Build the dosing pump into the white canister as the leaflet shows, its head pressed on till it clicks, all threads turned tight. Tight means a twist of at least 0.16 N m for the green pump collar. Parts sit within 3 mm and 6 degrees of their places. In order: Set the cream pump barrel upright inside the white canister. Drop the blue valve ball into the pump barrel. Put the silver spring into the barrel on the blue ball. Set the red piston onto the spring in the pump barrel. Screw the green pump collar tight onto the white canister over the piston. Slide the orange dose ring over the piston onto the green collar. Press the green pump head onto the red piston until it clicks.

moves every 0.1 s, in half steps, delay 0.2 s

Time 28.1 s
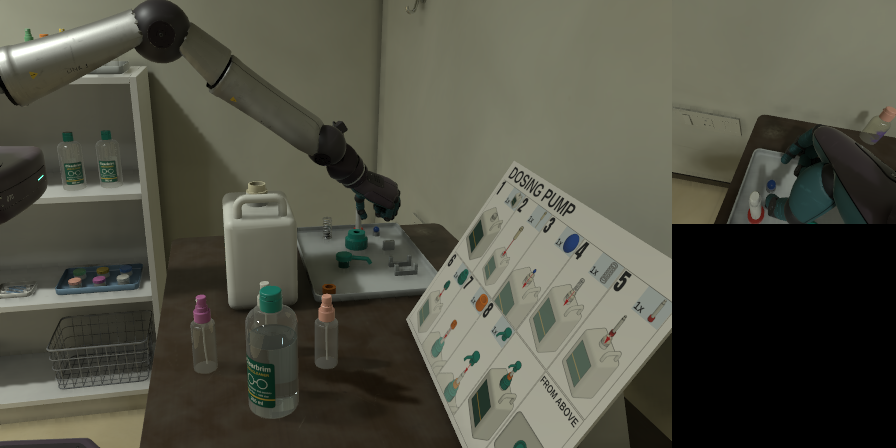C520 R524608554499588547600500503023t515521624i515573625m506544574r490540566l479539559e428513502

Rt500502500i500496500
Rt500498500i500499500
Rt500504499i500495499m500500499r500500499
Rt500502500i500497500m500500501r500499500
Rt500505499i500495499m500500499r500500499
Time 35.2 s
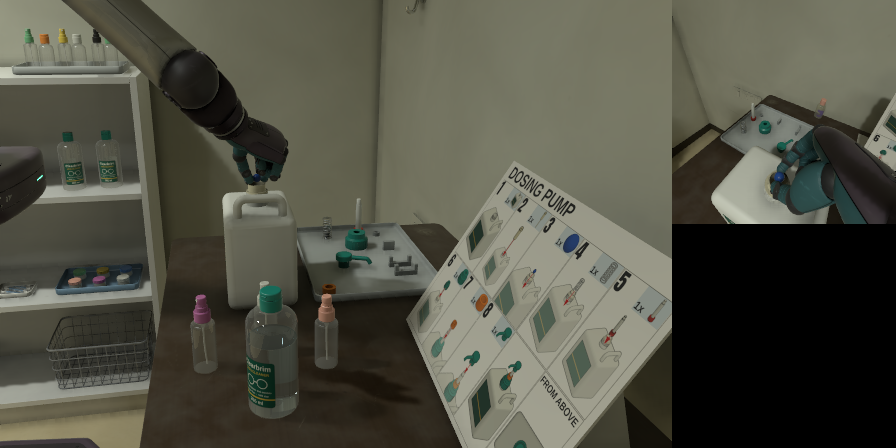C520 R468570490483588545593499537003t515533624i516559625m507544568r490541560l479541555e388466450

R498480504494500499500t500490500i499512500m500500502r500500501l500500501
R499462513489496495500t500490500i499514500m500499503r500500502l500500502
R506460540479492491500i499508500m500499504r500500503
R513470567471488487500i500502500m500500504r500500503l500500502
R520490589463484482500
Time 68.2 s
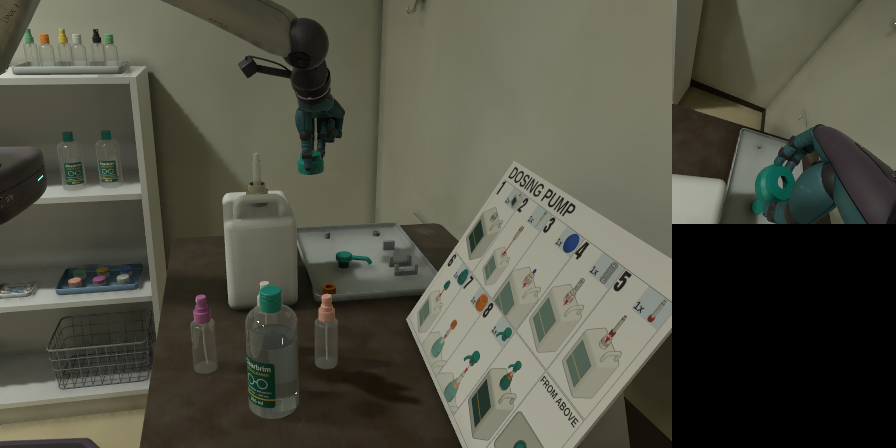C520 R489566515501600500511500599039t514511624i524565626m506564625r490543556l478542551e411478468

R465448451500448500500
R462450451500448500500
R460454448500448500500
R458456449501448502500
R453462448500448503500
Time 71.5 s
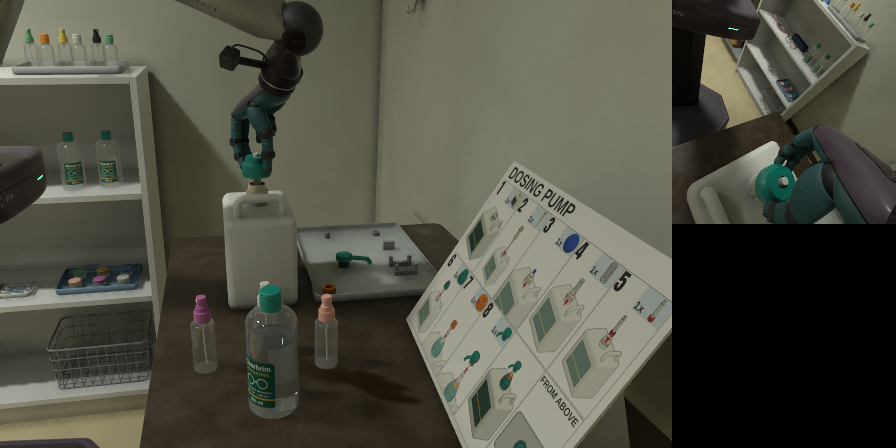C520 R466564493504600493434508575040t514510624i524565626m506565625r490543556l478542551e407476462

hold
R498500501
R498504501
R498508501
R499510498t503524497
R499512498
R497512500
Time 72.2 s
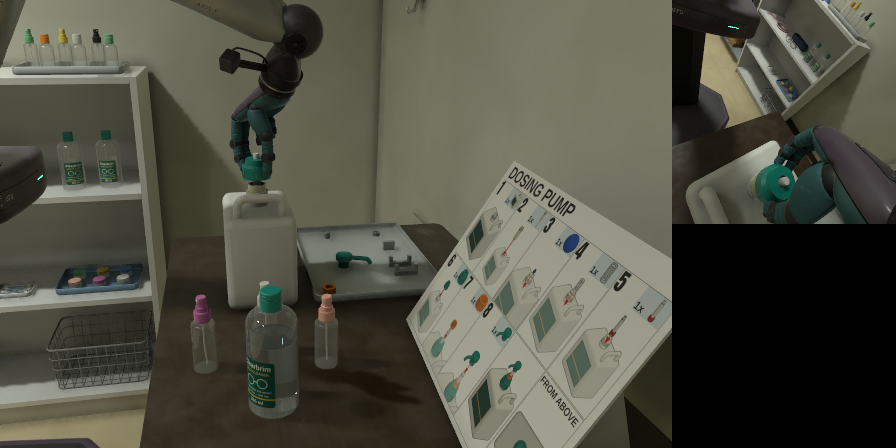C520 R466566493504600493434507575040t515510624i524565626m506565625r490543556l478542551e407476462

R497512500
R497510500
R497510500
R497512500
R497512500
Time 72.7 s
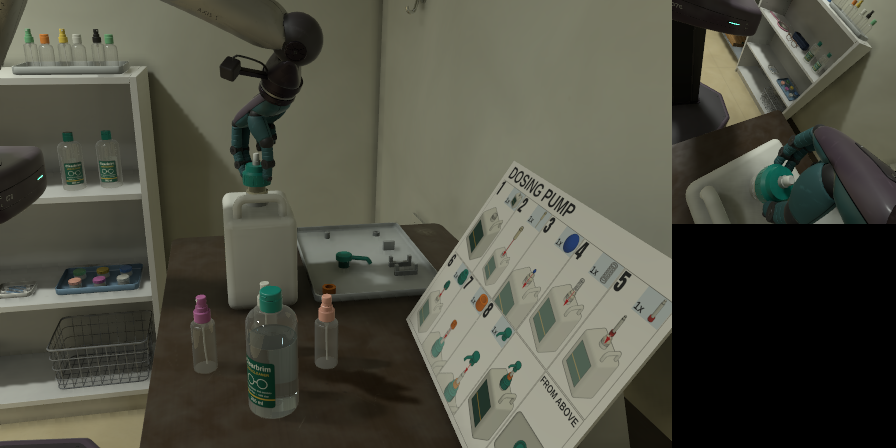C520 R466568493504600493434507575040t515510624i524565626m506564625r490543556l478542551e408477462

R497512500
R497512500
R497512500
R499512498
R499512498
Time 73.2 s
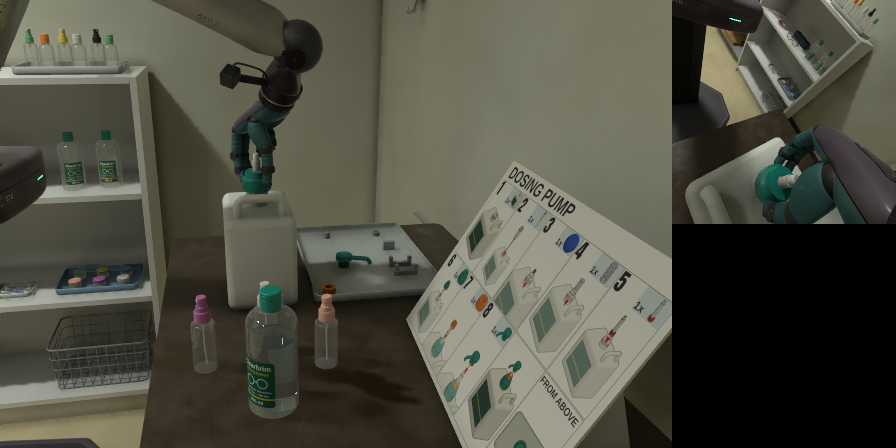C520 R466571493504600493434508575040t515510624i524565625m506564625r490543556l478542551e409478462

R499512498
R497512500
R497512500m500491497
R497498500t502527496i497486496
Rt502530495i497485496m500490497
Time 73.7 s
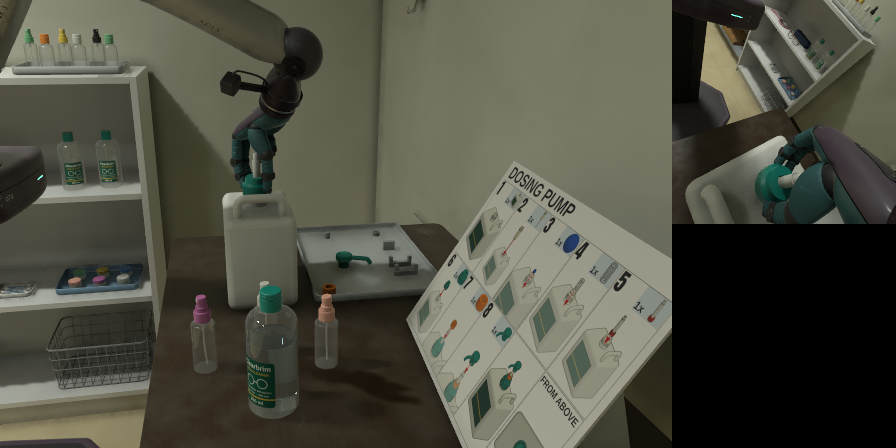C520 R466573493504600493434508575040t515510624i524565625m506564625r490543556l478542551e410479462

hold
Rt502529495
Rm499489496
hold
R500500500
R500500500500530497500t502527495i498486495m500490496
R500502500504572495500
R500502500504608492500t502530495i498485495m500489496
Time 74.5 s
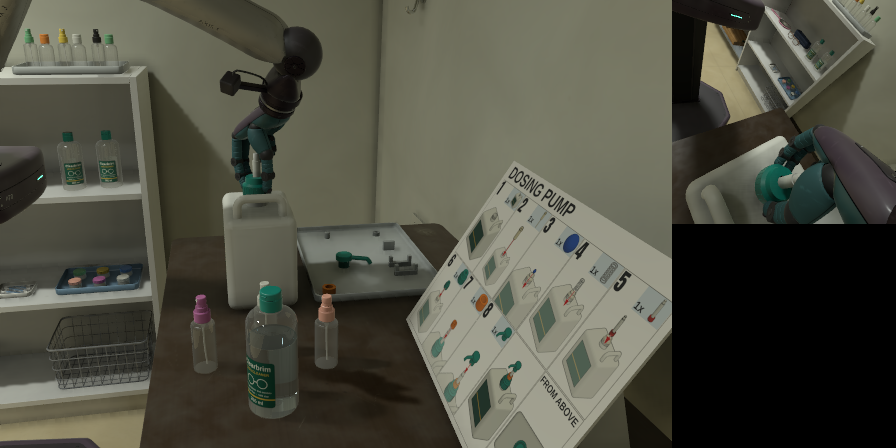C520 R466573493504600493436508577040t515510624i523565626m506564625r490543556l478542551e409478461

R499500498506628491500
R499500498506634491500
R496500498507638493500t505529495i499487496m499490496
R496502498507638493500
R493502497507638493500
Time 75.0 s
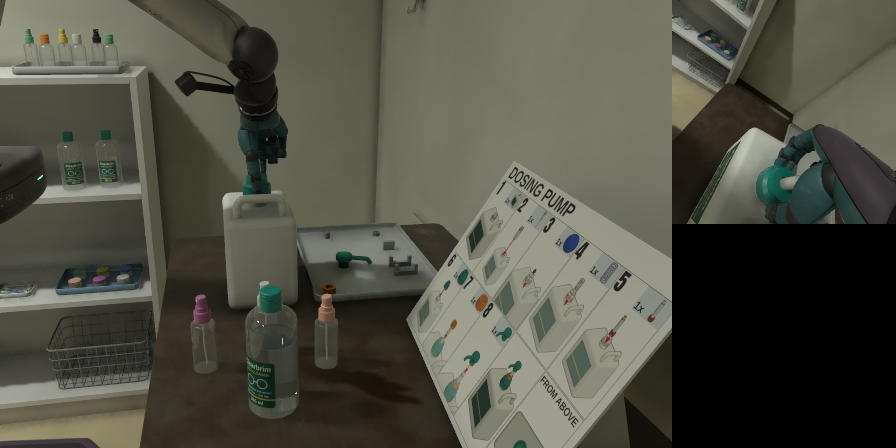C520 R467573494504600493513506599040t511510624i523564625m507565626r490543556l478542551e395467460

R490502497506632491500t510528495m499488495
R489502498504624492500
R489502498503610493500t513527496i497486496m500486495
R488504501504590495500
R490504503504570495500
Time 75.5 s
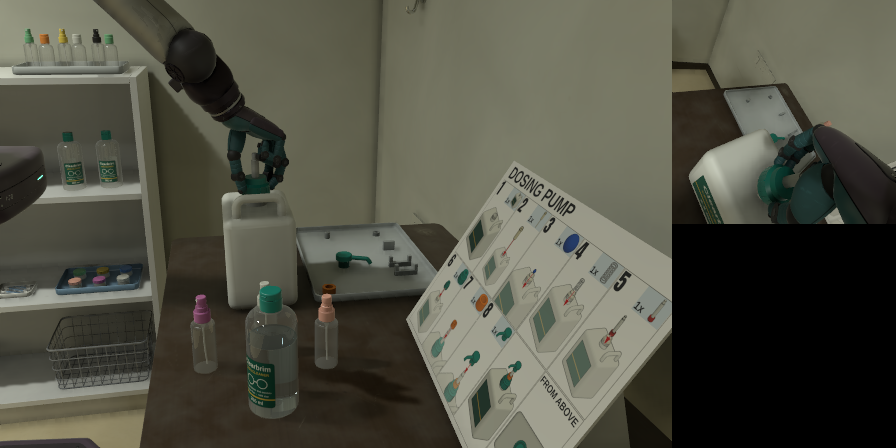C520 R468573492504600493585501552039t510512624i524566626m506567626r490543556l478542551e382458471

R489506505504556495500t511525496i498483495m499484494
R489506508503550498500
R489506508502546499500e484508612
R489506508502548499500
R490506510500548497500
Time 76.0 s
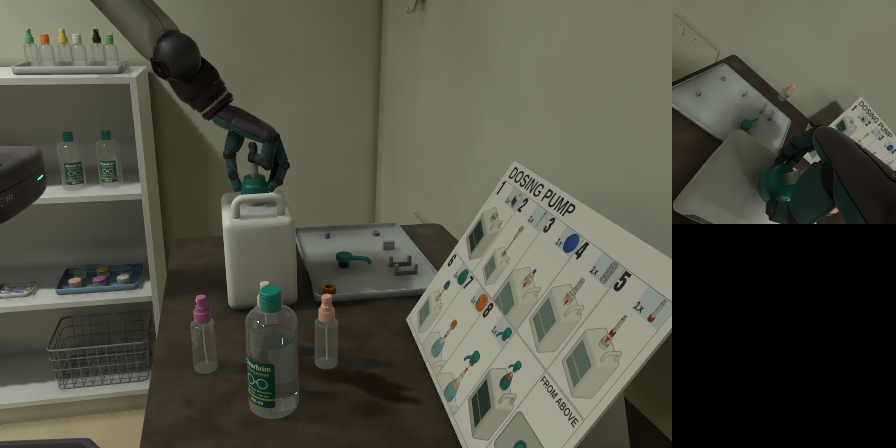C520 R468573492504600494599497512040t513513624i523568627m506568627r490543556l478542551e379457490

R488506511500550497500t504525496i499483495m499485493e474540649
R488504511502552496500e472552653
R488504511502554496500e470562650
R490504510502560496500e468582658
R490504507502580496500e465616675
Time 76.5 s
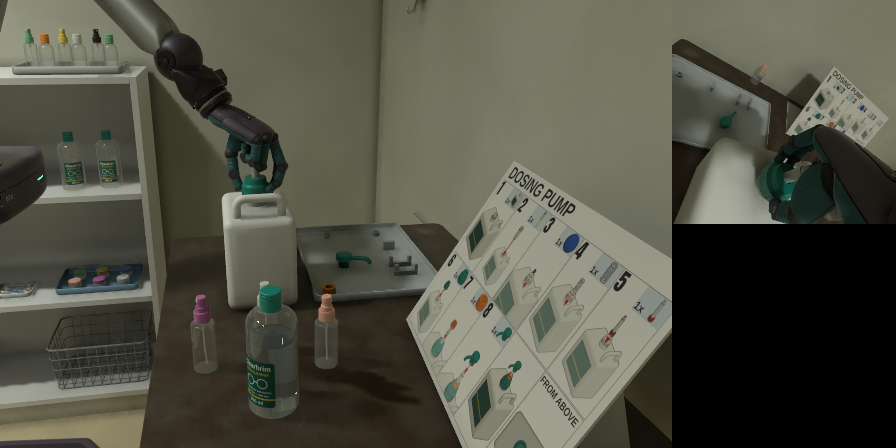C520 R468573492504600494597495476039t509516623i525570627m506571627r490543556l478542551e374464517

R491504509503600493500t508521497m500480493e469658687
R491502509503616493500e479690677
R490502510501628492500e502698644
R490504510503634490500e531682598
R491504511503636490500t504520496e560650553
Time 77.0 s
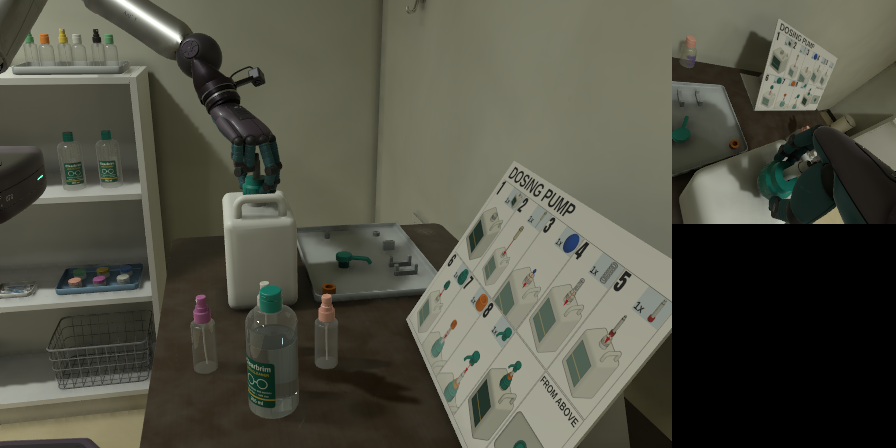C520 R467573491503600495561494421039t511518624i526572627m507572627r490543556l478542551e371492549

R491506509504638492500e586620517
R493506510503638493500
R494506509504638495500
R494506509504630495500
R494504509503596498500t501520496m499481493
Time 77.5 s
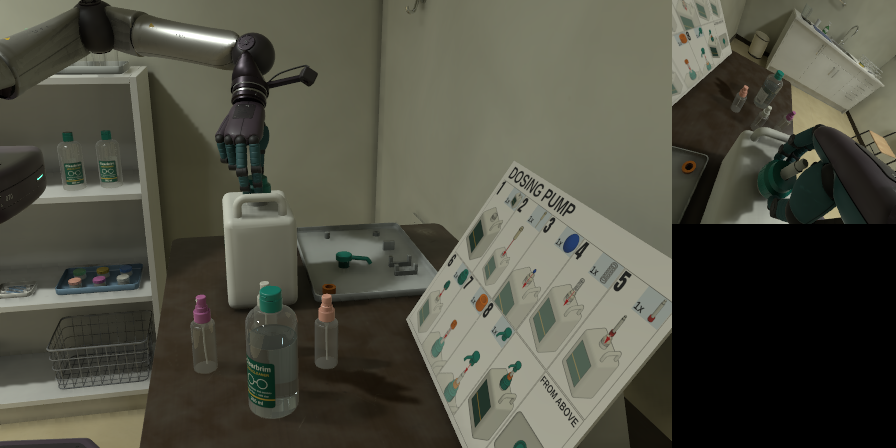C520 R467573491505600494471495405039t513518624i526572627m507572627r490543556l478542551e387515553

R495504511502554499500
Rt499521496
hold
hold
Rt498521496i496480494m498483494
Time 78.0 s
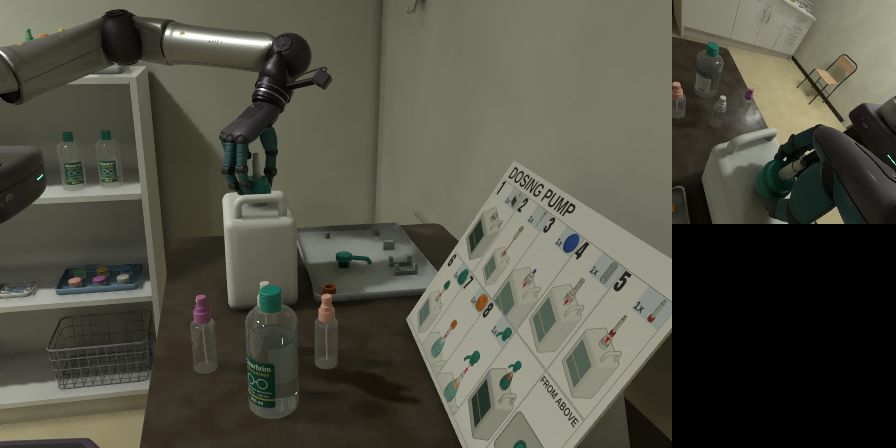C520 R466573491504600493434497425039t514517624i526571627m507571627r490543556l478542551e397518548

R499498498500500500500
hold
Rt497522495
Ri497482495
R499498498500500500500
hold
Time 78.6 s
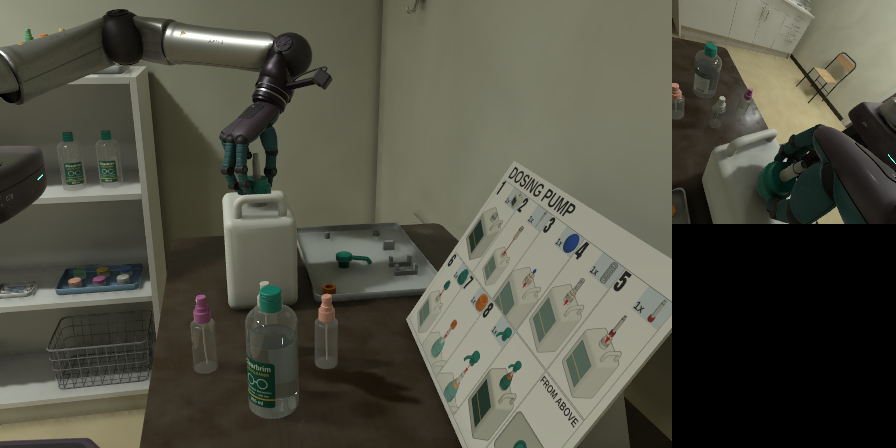C520 R467573491505600493433498425039t511516624i525570627m506570627r490543556l478542551e398518548

hold
hold
R499498498500500500500
hold
hold
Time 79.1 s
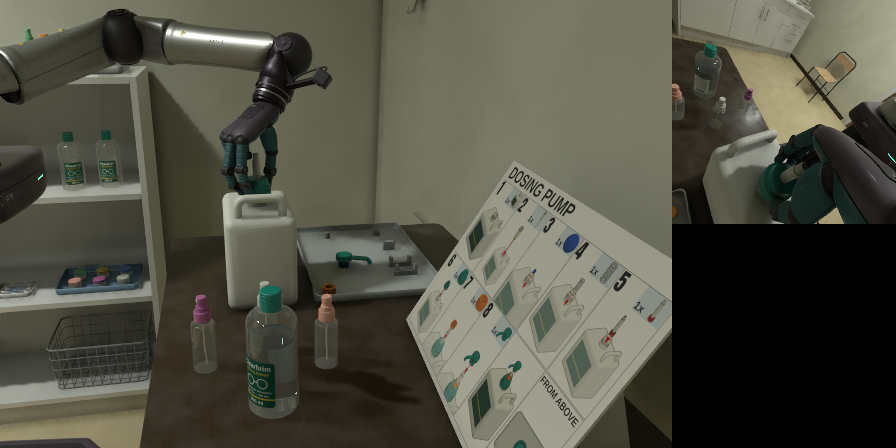C520 R467573491505600493433498426039t509515623i524569627m506570627r490543556l478542551e398518547

Rt503524496i498485496
R497498500
R497500502500498500500t502513499i499492498m500491498
R495502511500494503500t500501500i500499500m500499500
R494504516501488504500t500498500i500502500m500502500
R494504516501480504500t499496500i499504500m500504500
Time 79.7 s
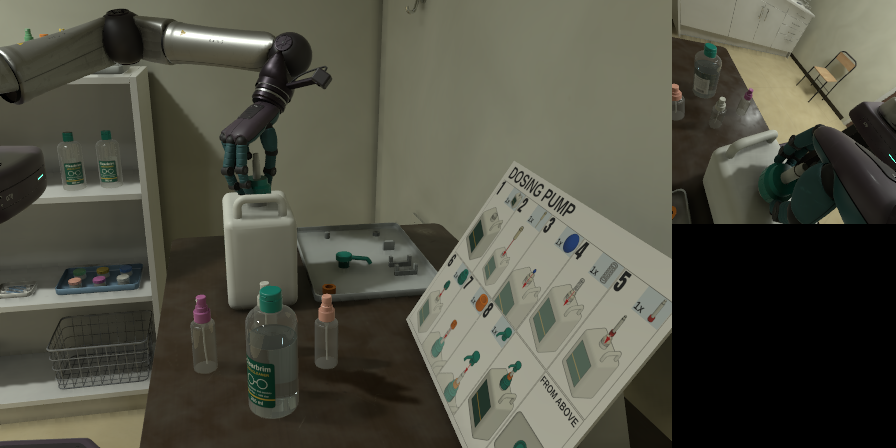C520 R467573491505600493433498425041t509514624i525570627m506570627r490543556l478542551e398517548

R495502511500458503500t501491500i499511499m500512499r500499502l500499501
R498502504498424504500t504496500i499511498m500511498r500499504l500498504
R498500501496392508500t505502500i499508497m500507498r500498507l500499503e408476544
R499498498494372509500t504505500i499501499m500500499l501499505
R499496498491362509500t503503501i500497500r500500502
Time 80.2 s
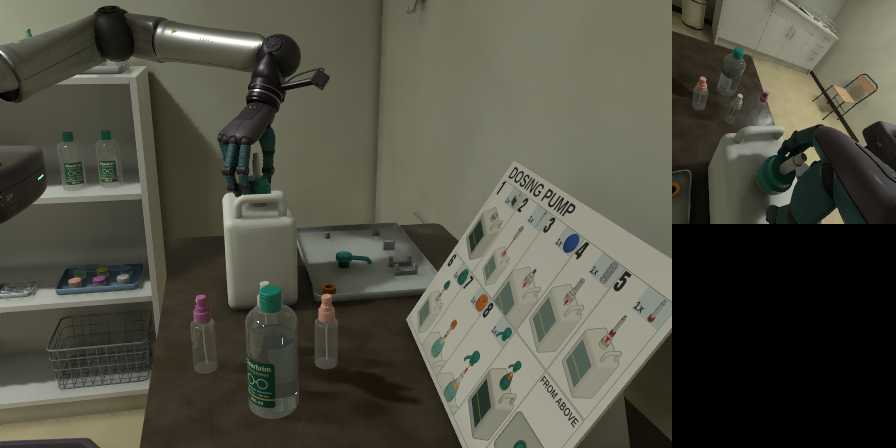C520 R467574493504600494464496407060t512509624i524584625m506583625r490541560l478540554e389515552

R499496498491360509500r500500502l500500503
R497496500493362507500m500499500r500500502l500500502
R497498500493366507500t501501500l500500502
R497500500493370507500r500500502
R496500498493380505500
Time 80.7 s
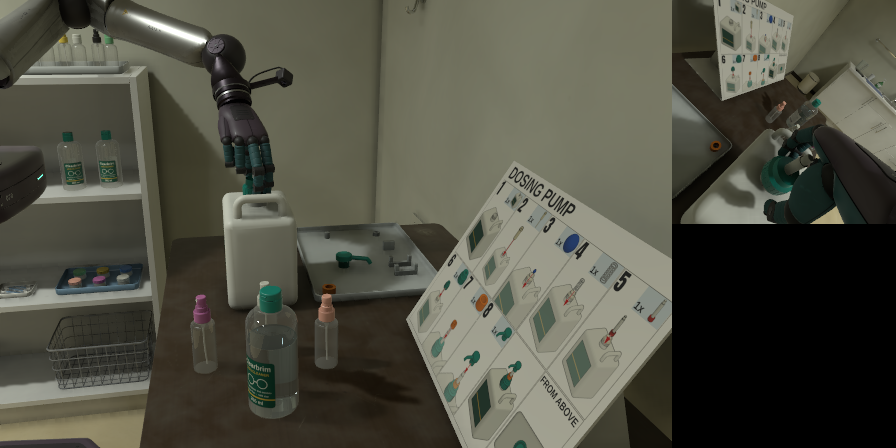C520 R467574493503600495555494416054t515512625i524581625m506582625r490541564l478540558e372495551

R496500501495388503500
R497496502497402502500
R498492504497420500500
R500488503497436500500
R500490503497446500500
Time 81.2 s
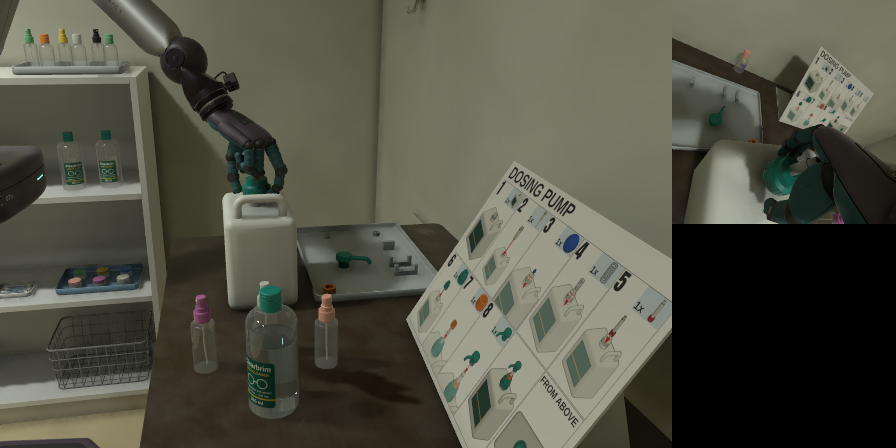C520 R466575492502600494597497475053t515513624i524581625m506581625r490541566l478540559e375464516

R500492500498452501500
R499494498501454502500e516476375
R499494498501454502500
R497494500501454502500
R499494498498452501500
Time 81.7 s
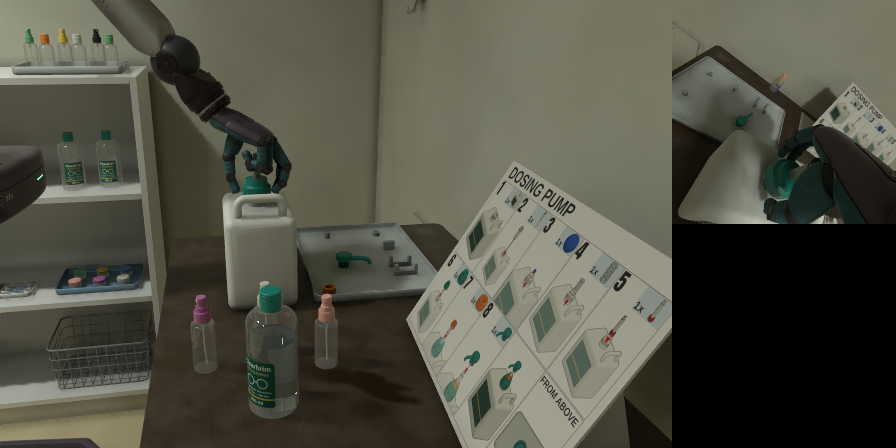C520 R467574493503600493600498509053t515513624i524581625m506581625r490541566l478540559e379458491

R500494500498452501500
R500494500500452503500e512508407
R500494500501452502500
R498496501500438503500e518516418
R498496501499410506500
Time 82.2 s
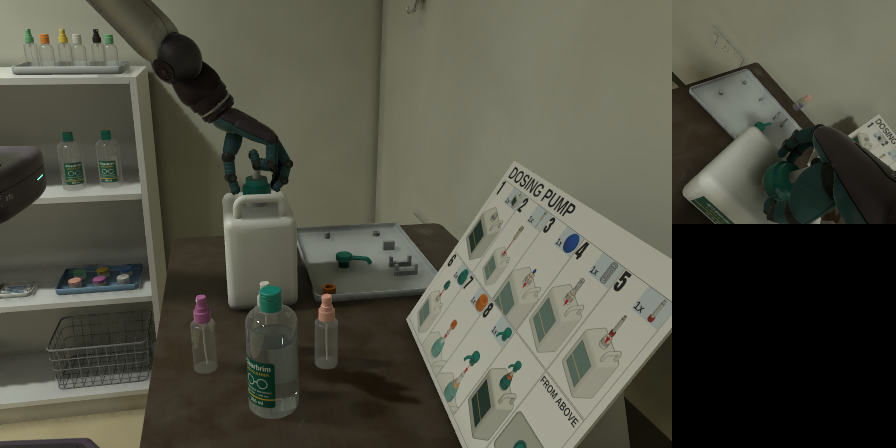C520 R467574493503600493591500541053t515513624i524581625m506581625r490541566l478540559e382458471

R500496500497386507500
R499496498497370507500
R498498497497364507500
R498498497496360508500e581568455
R498500497497360510500t497502500
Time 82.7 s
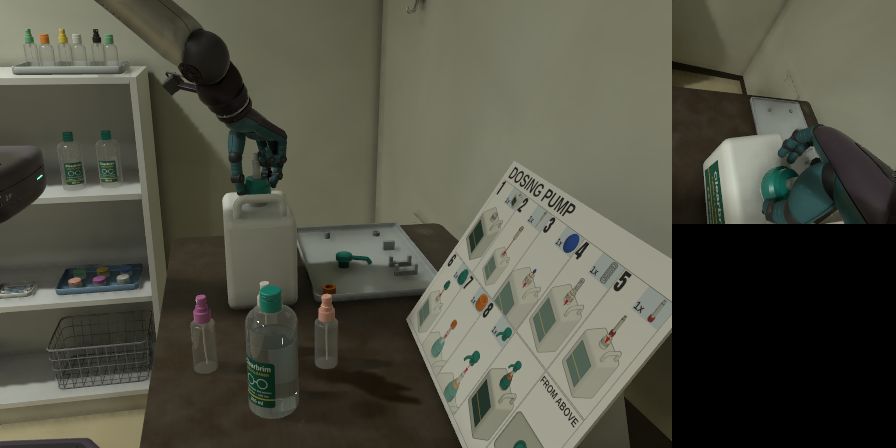C520 R466574494504600493539505592055t517511625i524581625m506581625r490541566l478540559e390466454

R498500497495360511500
R496500498495360511500t496505499
R496500498493360510500
R497502500493360510500t496506499
R496502501493360510500t496506500
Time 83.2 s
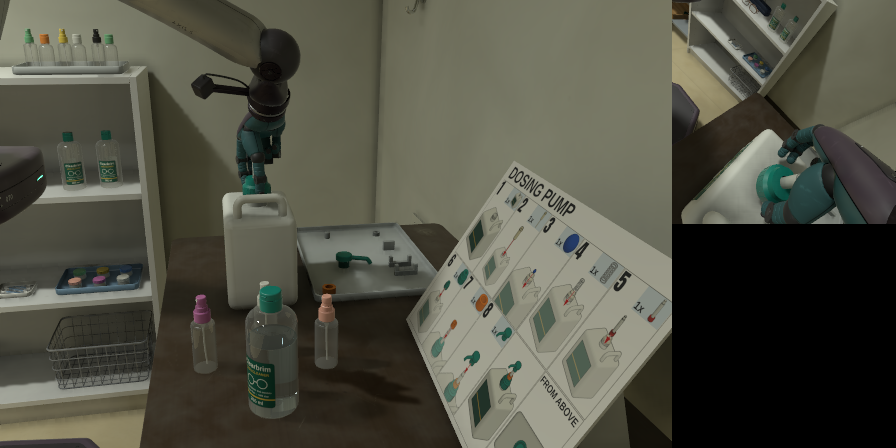C520 R466573493505600494446507584056t516510624i524581625m506581625r490541566l478540559e407480451

R496502501491384509500t497506500
R497500502495424506500
hold
Rt499505500
hold
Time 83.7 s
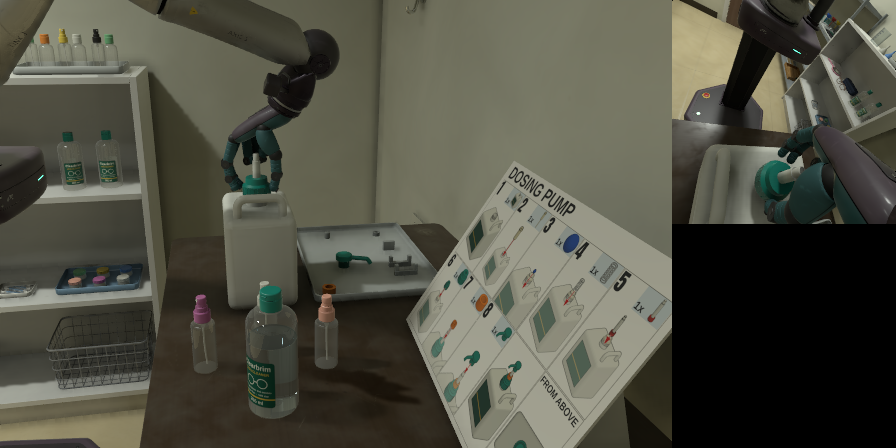C520 R466573493504600495404506529054t514513624i524581625m506581625r490541566l478540559e417488459

hold
hold
R493502505497502500500t501501500i500495500m500495500
R492502506497506500500t501500500
R491502504497510500500i500495500m500495500
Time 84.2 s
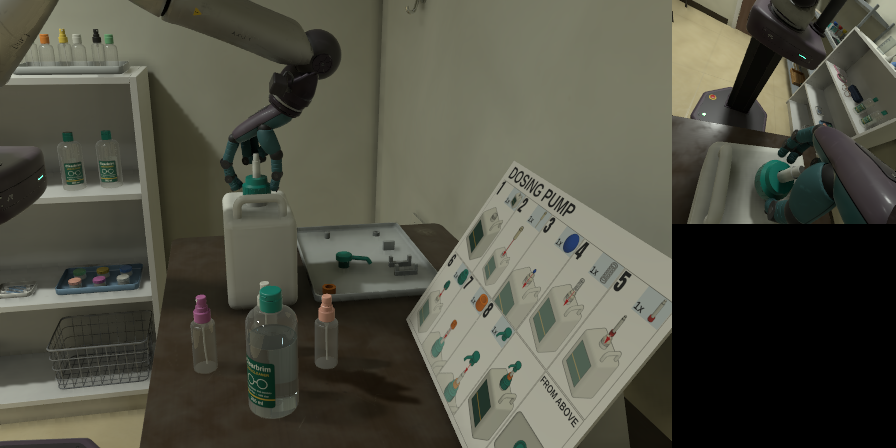C520 R466573493504600494404505527052t514513624i524580625m506580625r490541566l478540559e417489459

R494502502500514500500t500501500i500495500m500495500
R496500501502526499500t500501500i500495500m500495500
R497500500500544497500t500501500i500496500m500495500
R497500500502576496500i500496500m500496500
R499500498503610493500i500496500m500496500
